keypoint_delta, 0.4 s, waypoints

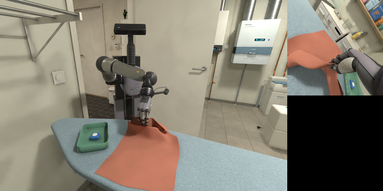R 13 313 532, -2 100 -5, -28 -5 -96, 0, tips 12 37 103, 19 43 106, 6 41 106, -11 38 102. Camera 1279, 0 33 94, 100 -1 0

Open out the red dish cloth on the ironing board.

R499492494t505528483i496479489m499490494r500500500
